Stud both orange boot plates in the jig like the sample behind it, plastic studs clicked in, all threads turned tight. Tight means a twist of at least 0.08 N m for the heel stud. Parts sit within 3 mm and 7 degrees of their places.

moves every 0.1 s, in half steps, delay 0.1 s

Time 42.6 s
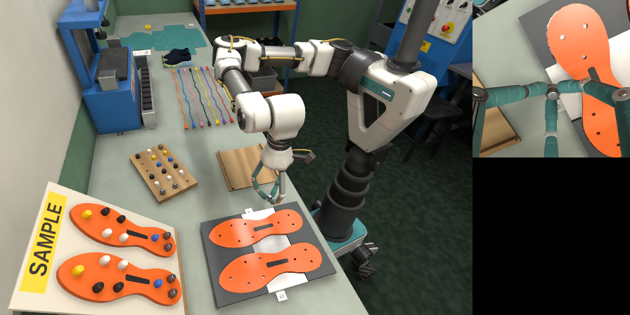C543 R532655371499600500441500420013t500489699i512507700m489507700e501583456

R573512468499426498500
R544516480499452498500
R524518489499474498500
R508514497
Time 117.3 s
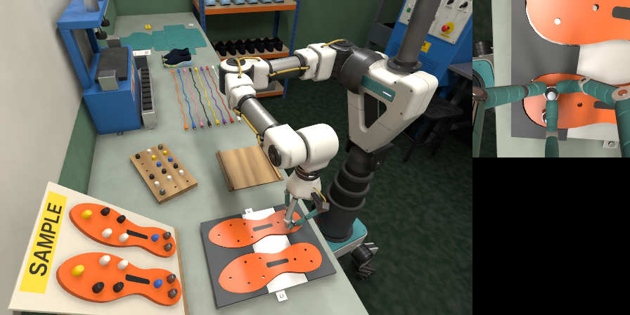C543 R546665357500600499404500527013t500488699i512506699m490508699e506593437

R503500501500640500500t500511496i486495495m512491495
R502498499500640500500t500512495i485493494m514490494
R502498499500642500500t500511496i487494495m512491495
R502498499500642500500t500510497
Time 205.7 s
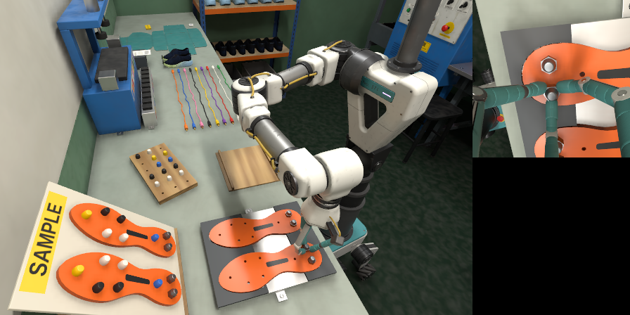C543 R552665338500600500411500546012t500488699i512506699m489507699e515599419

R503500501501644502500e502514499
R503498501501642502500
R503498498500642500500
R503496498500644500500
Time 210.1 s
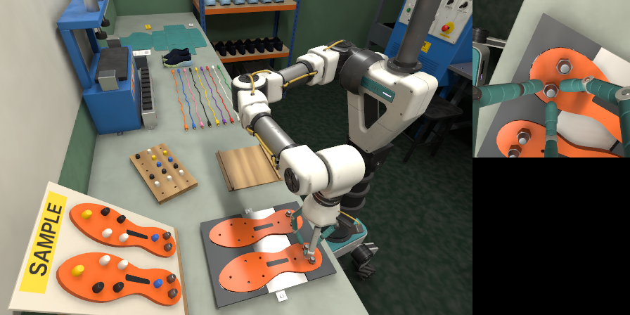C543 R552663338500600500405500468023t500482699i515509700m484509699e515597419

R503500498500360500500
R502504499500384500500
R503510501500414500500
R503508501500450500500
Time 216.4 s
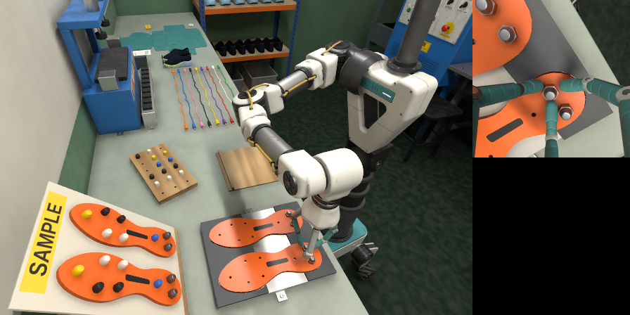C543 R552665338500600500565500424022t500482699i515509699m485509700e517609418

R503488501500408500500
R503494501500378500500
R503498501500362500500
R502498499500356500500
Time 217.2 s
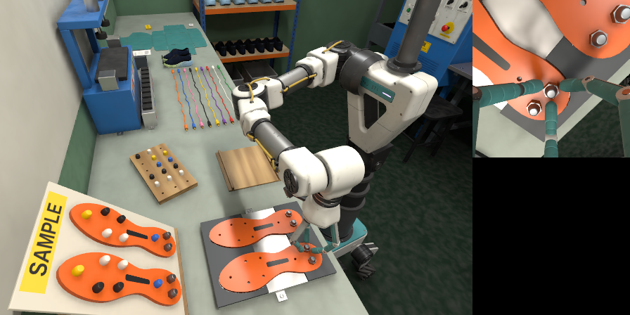C543 R552664338500600500585500552023t500482699i515509699m484509700e516603418

R503498501500356500500e500496500
R503498501500356500500
R503498501500356500500
R502498499500356500500
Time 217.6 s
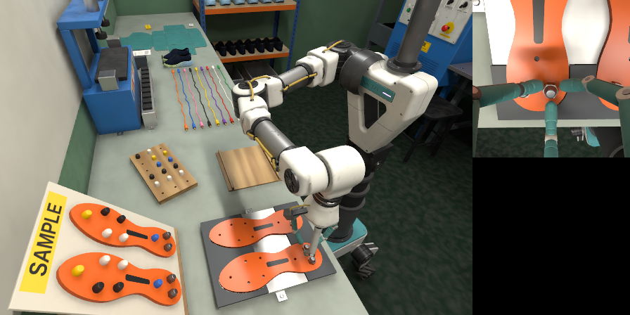C543 R552664338500600500516500599023t500482699i515509699m484509700e516601418

R502498499500356500500
R502498499500354500500
R503500501500354500500
R503500501500356500500
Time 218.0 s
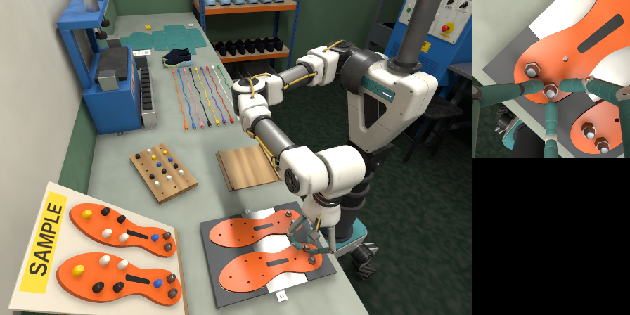C543 R552664338500600500436500576023t500482699i515509699m484509700e516599418

R504498499500356500500
R503502498500372500500
R502508499500398500500
R502510499500434500500
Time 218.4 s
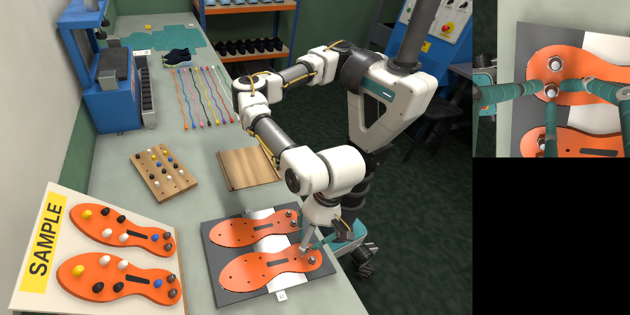C543 R552664338500600500400500506023t500482699i515509699m484509700e515598419

R502508499500466500500
hold
hold
hold
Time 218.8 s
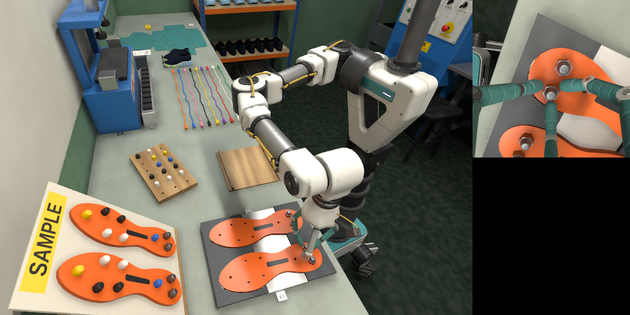C543 R552665338500600500401500484023t500482699i515509699m484509700e515598419

R503498501500500500500t500502500i498498500m503499500
Rt500505500i496497500m505498500
R503496501m504497500
Rt500505500i496498500m504497500
Rt500502499i496498499m503498499
R502498499t500507497i490494496m510494496
Rt500512495i484490493m516491493
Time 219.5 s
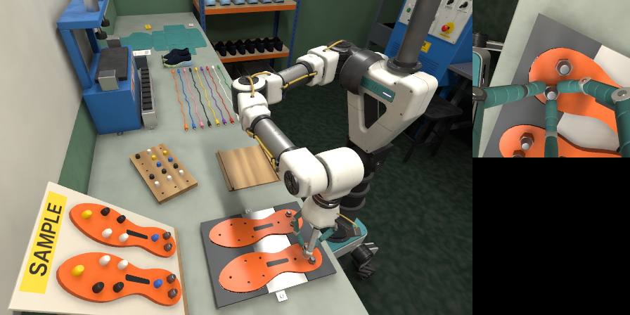C543 R552665338500600500401500484014t500486699i512507700m488507700e515598419

Rt500513495i483490492m517490492
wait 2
R502498499500508500500
R502498499500548500500
R503498501500592500500e502514499
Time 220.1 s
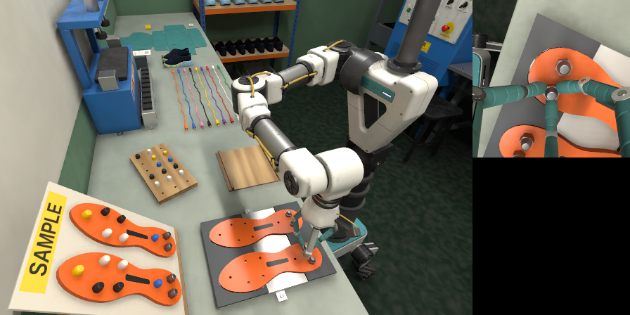C543 R552665338500600500401500487012t500487699i511506699m490506699e515598419

R503498501500626500500
R503500501500638500500
R503498501500642500500
R502498499500644500500
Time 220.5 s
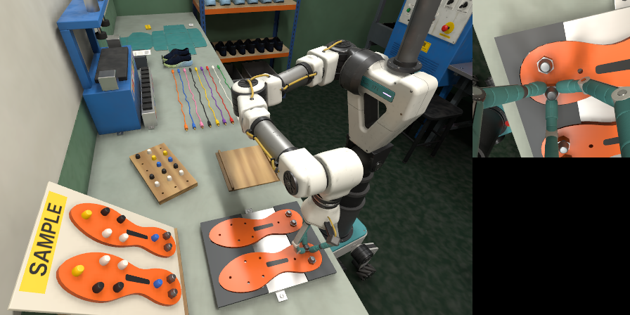C543 R552665338500600500417500555012t500487699i512506699m490507699e515600419

R503498498500644500500
R503498498500644500500
R502498499500644500500
R503498501500644500500
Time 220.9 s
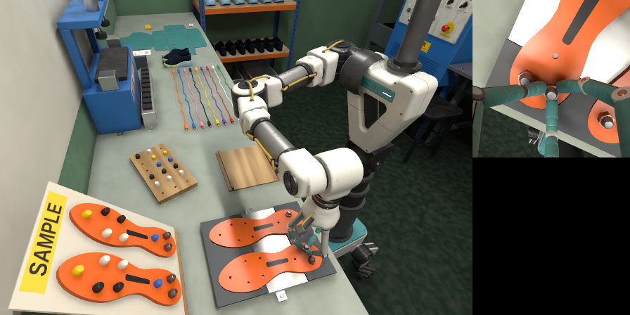C543 R552665338500600500487500599012t500487699i512506699m490507699e516601419

R503498501500642500500
R503498501502642499500e503518498
R502498499502642499500i482492493
R502500499501636502500
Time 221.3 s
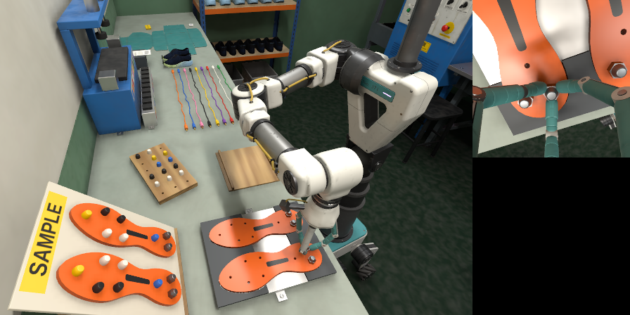C543 R552665338500600500566500575012t500487699i512506699m490507699e516603419

R502500499501596502500
R503498501501552502500
hold
R503498501500504500500
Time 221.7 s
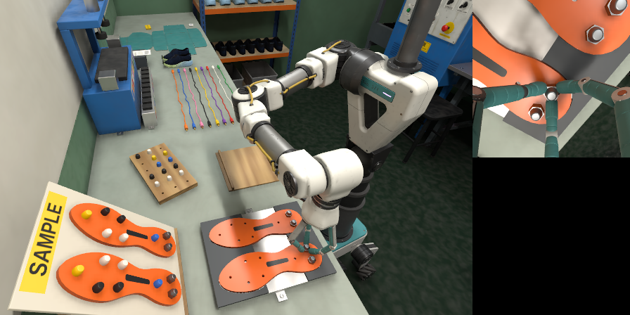C543 R552665338500600500595500531012t500488698i511507699m490507699e516605418

hold
Rt500509497i487493495m512492495
Rt500503499i496498498m504497498
Rt500499500i501500500m499500500
Rt500499500i501501500m499501500
Rt500498500i501501500m499501500
Rt500498500i501501500m499501500
hold
Ri501501500m498501500
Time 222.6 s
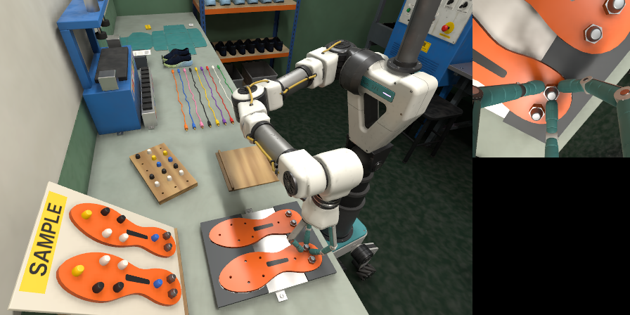C543 R552665338500600500595500531019t500484699i514508699m487509699e516605418

Rt500499500i501501500
Rm498500500
R502496499500496500500t500499501i501500500m499500500
R503490498500484500500
R503484498500464500500
R504486499500426500500
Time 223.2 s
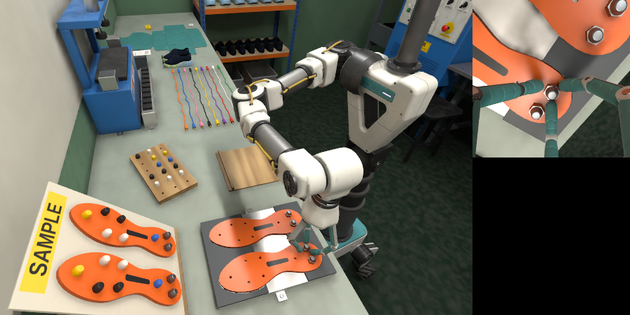C543 R552665338500600500593500536022t500483700i515509699m485509699e516605418

R503492501500392500500
R503498501500368500500
R502498499500358500500
R502498499500356500500
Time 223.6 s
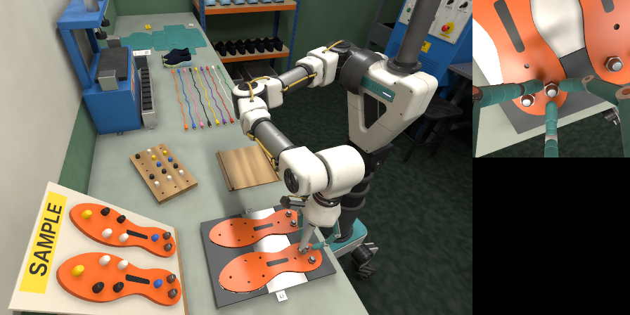C543 R552663338500600500554500584022t500483700i515509699m485509699e516602418

R502498499500356500500
R503498501500356500500
R503498501500356500500
R503498501500356500500e498500504
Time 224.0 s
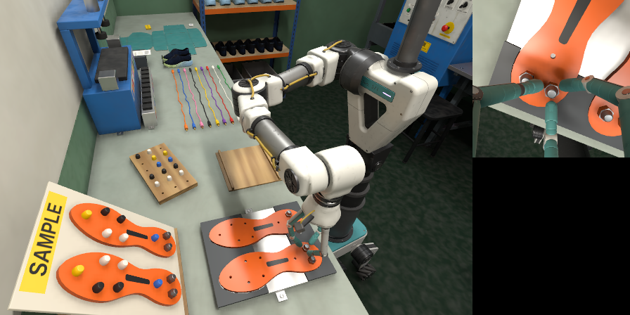C543 R552663338500600500472500596022t500483700i515509699m485509699e516600418

R502500499500356500500
R502500499499356498500
R502498499500356500500
R503498501500356500500
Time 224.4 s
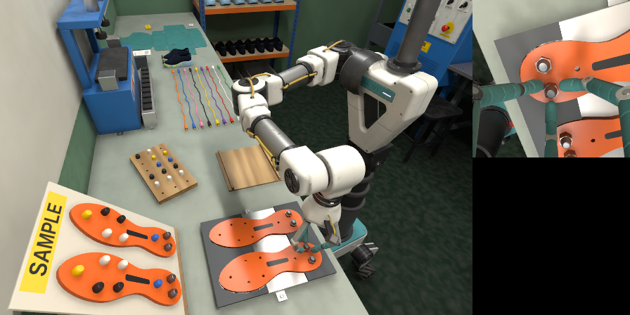C543 R552664338500600500409500541022t500483700i515509699m485509699e516599418

R504498499500354500500
R502498499500354500500
R502498499500356500500
R502498499500356500500
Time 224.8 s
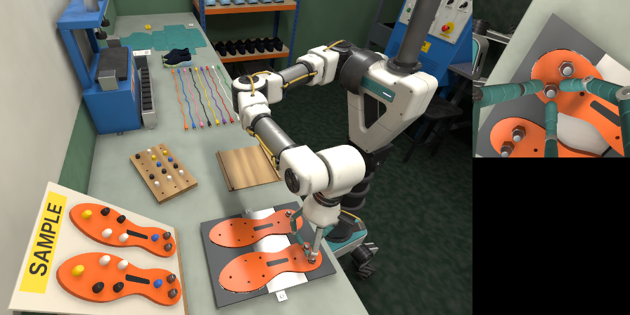C543 R552663338500600500410500457022t500483700i515509699m485509699e515598419

R503500501500360500500
R502506499500384500500
R502510499500414500500
R502510499500452500500
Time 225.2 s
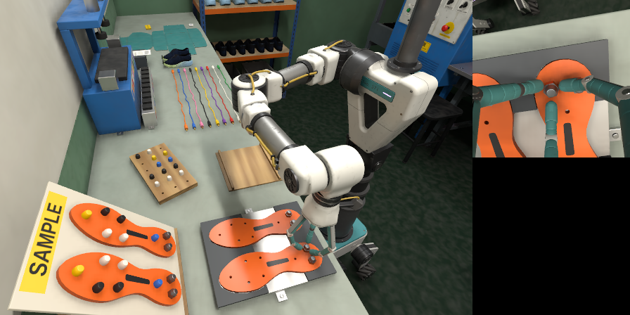C543 R552664338500600500465500406022t500483700i515509699m485509699e515597419

R504506499500478500500
hold
hold
R502498499
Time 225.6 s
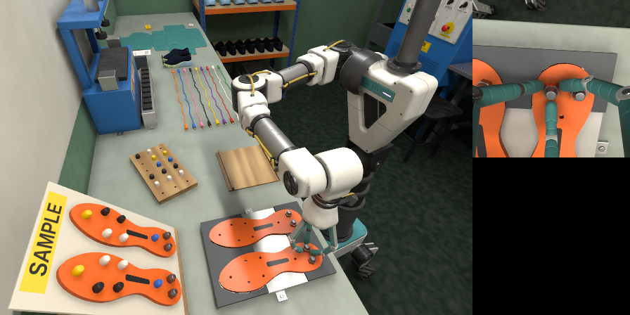C543 R552665338500600500480500402022t500483700i515509699m485509699e515597419

Rt500503500i498499500m502499500
Rt500506500i496498500m504498500
Rm504498500
Rt500501500i496498500m504497500
Rt500503499i499499500m501499500
Rt500508497i493496497m507496497
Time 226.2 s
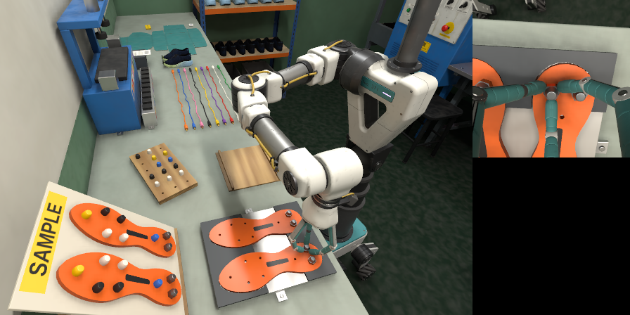C543 R552665338500600500479500402013t500487699i512507699m489507699e515597419

Rt500513495i486492494m513492494
Rt500516494i483490492m517490492
Rt500515495i483490493
Rt500514495m516490493
R503498501500508500500
R503498501500546500500
R504498499500590500500e502512499
R503498498500622500500
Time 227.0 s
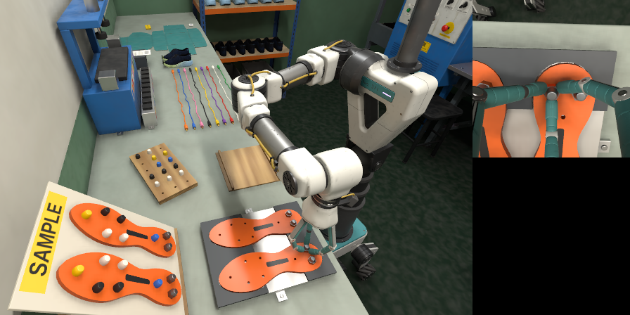C543 R552665338500600500472500404012t500488699i511507699m489507699e515597419

R503498498500634500500
R502498499500638500500
R502500499500640500500
R502500499500640500500
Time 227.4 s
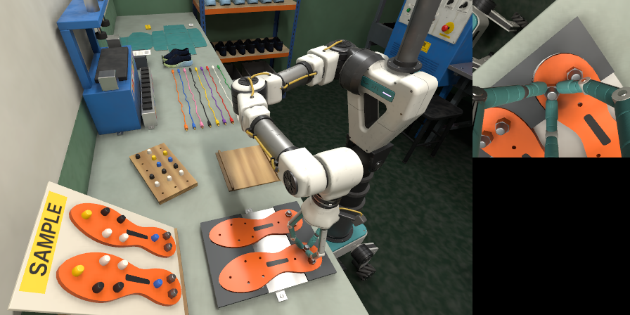C543 R552665338500600499414500449012t500488699i511507699m489507699e515599419

R502498499500640500500
R503498501500638500500
R503498501500638500500
R503498501500638500500
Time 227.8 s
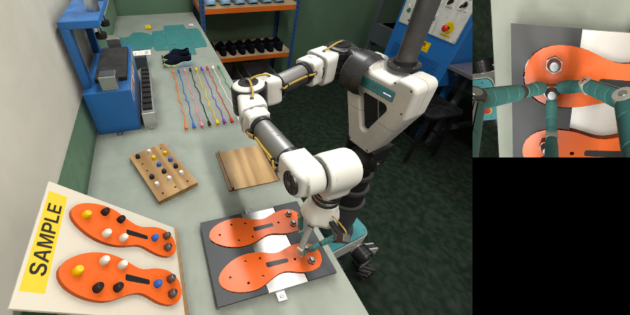C543 R552665338500600499404500529012t500488699i511507699m489507699e515600419

R502498499502640499500e502514499
R503498498502640499500
R503498498500640500500
R503498501501638502500
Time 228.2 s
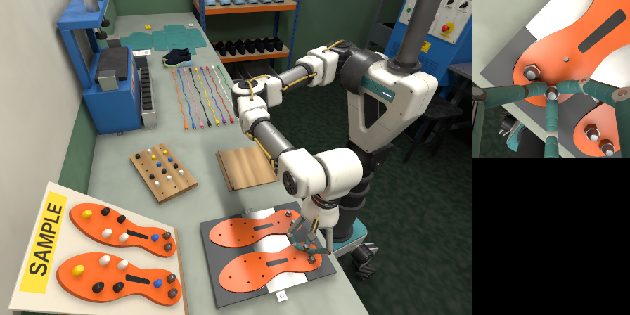C543 R552665338501600500457500590012t500488699i511507699m489507699e516602419

R503498501501638502500
R503498501500638500500e503518498
R502498499500640500500
R502498499500640500500
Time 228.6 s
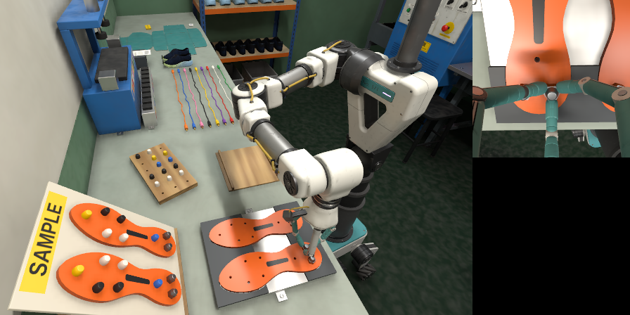C543 R552665338500600500537500593012t500488699i511507699m489507699e516603419

R502500499500640500500
R503500501501638502500
R503498501501638502500
R503498501500638500500e500496500
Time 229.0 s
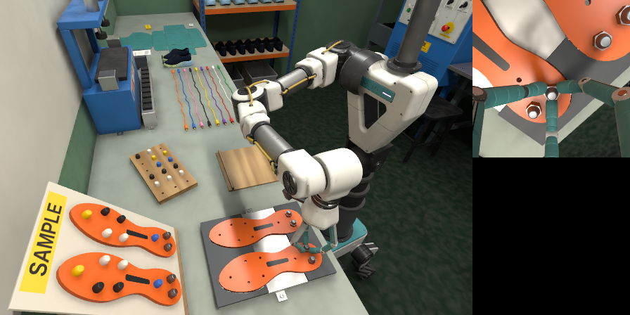C543 R552666338500600500594500535012t500488699i511507699m489507699e516606419

R503498498500640500500
R502498499500640500500
R502500499500632500500t500513496i482491493m514487493
R502500499500594500500
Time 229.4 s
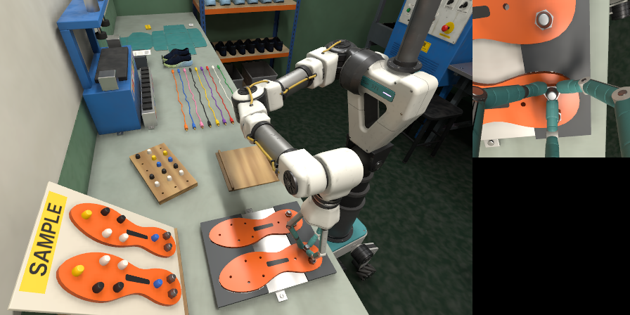C543 R552665338500600500589500455012t500488699i512507699m490507699e517606418

hold
hold
Ri483490493m516490493
hold
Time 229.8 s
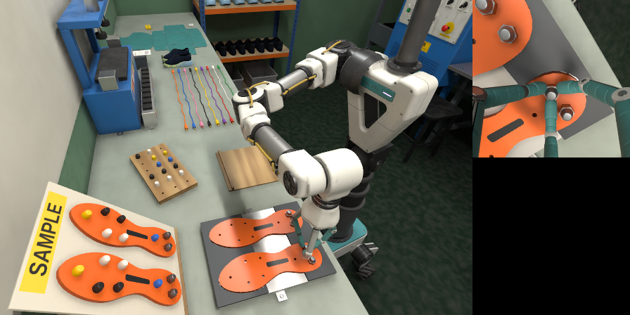C543 R552666338500600500564500423012t500488699i511507699m489506699e517607418

Rt500510497i487493495m512492495
Rt500503499i496497499m504497499
Rt500499500i501500500m499500500
Rt500499500i501501500m499500500
Rt500498500i501501500m499501500
Rt500498500i502501500m498501500
Rt500498500
Rt500498500
Rm499501500
Rt500499500i501500500
R503496501500498500500
R503490501500486500500
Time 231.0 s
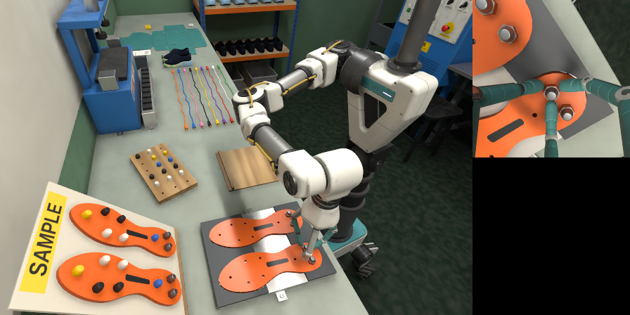C543 R552666338500600500564500423022t500482700i515509699m485509699e517607418

R503484501500466500500
R502486499500426500500
R503492498500390500500
R502496499500368500500
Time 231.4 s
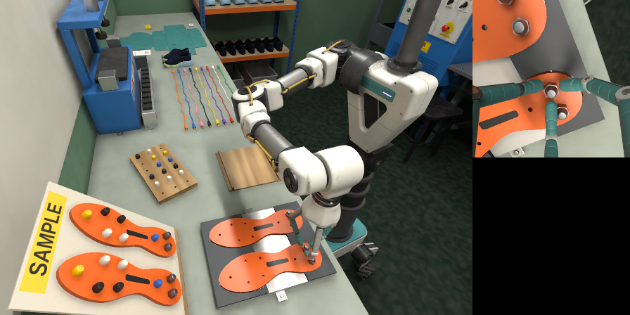C543 R552664338500600500582500443022t500482700i515509699m485509699e516606418

R502498499500360500500
R503498501500356500500
R503500501500354500500
R503498501500356500500
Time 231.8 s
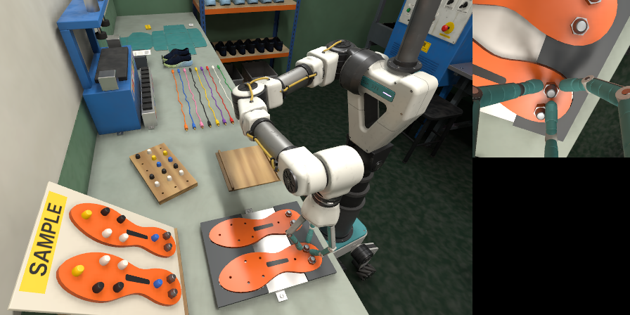C543 R552664338501600500597499523022t500482700i515509699m485509699e516603419

R503498501500356500500
R503498498500356500500
R503498498498356501500
R502498499498356501500
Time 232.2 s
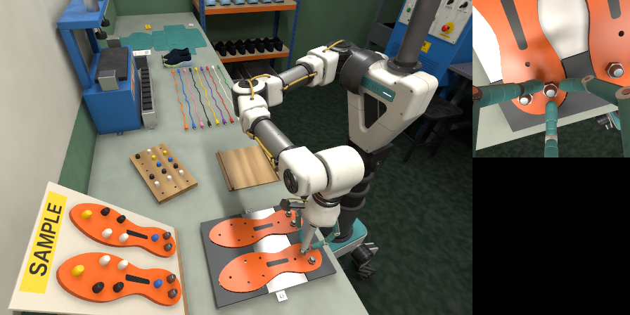C543 R552664338500600500546499589022t500482700i515509699m485509699e516600418

R503498501500356500500
R503500501500356500500
R503500498500354500500
R502498499500354500500
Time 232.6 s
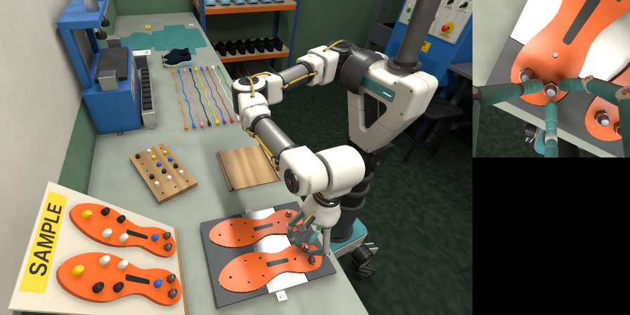C543 R552664338500600500463500593022t500482700i515509699m485509699e516598419

R502498499500356500500
R503498501500356500500
R503500501500360500500
R503504501500384500500
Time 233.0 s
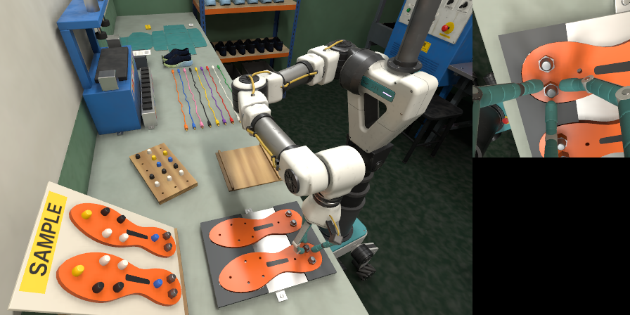C543 R552664338500600500405500532022t500482700i515509699m485509699e516597419

R502510499500414500500
R502510499500452500500
R502506499500478500500
hold
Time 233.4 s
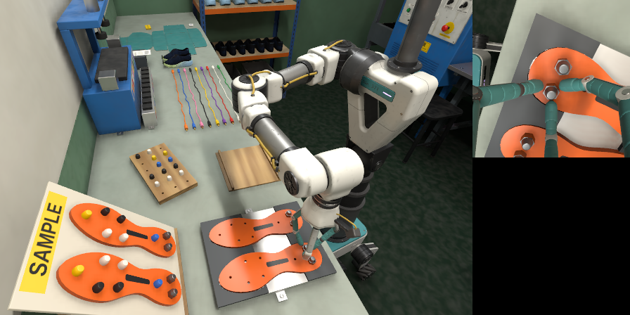C543 R552665338500600500401500485022t500482700i515509699m485509699e515597419

hold
hold
Rt500505500i496498500m504497500
hold
Rt500505500i496498500m504498500
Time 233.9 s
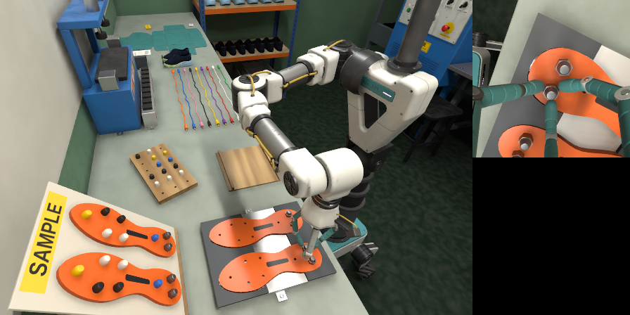C543 R552665338500600500401500483017t500485700i513508700m487507700e515597419

Rt500501500i499500500m501500500
Rt500508497i491494496m510495496
Rt500515494i482489492m519489492
Rt500520492i476486489m524485489
Rt500518493
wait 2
R503498501500526500500
R503498501500572500500e500512500
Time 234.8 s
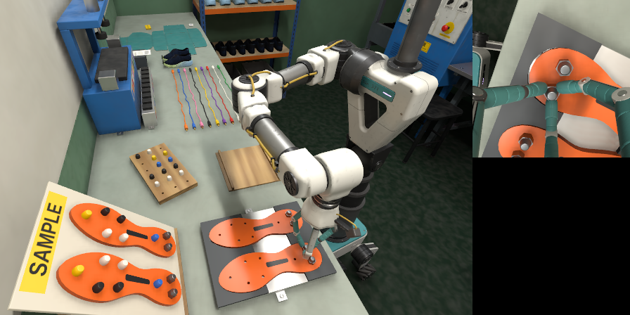C543 R552666338500600500401500484012t500488699i511507699m490507699e515597419

R503498501500614500500
R502498499500638500500
R503498498500644500500
R503500498500646500500
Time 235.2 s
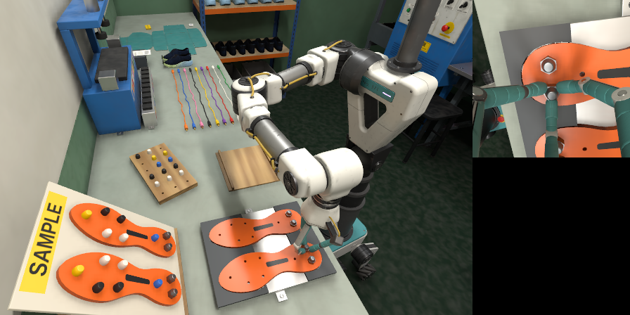C543 R552665338500600500412500547012t500488699i511506699m490507699e515599419

R503500501500646500500
R503498501500646500500
R503498501501646502500
R502498499501646502500
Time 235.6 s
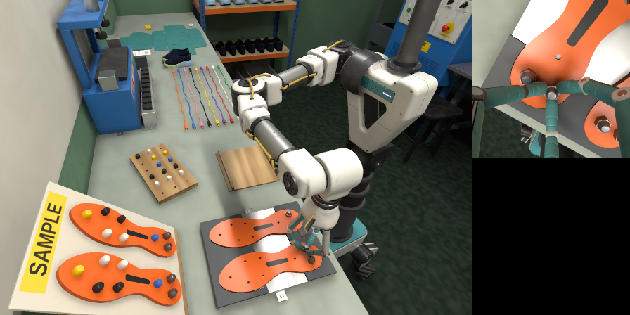C543 R552666338500600500479500598012t500488699i511506699m490507699e515600419

R502498499500628500500
R502498499500598500500e502514499
R503498501500568500500i476487489m523485489
R502498499500552500500
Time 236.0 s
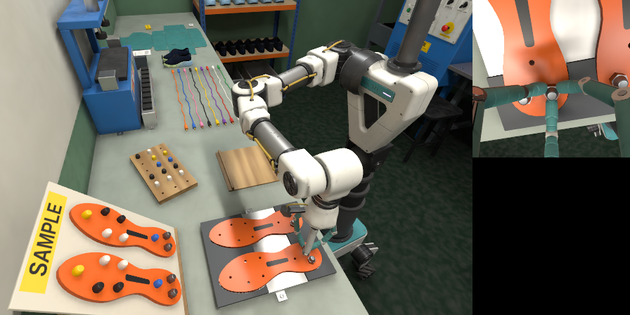C543 R552666338500600500548500588012t500488699i511507699m490507699e516601419

R504498499500546500500
R503498501500546500500
R503498501500546500500
R502498499501546502500
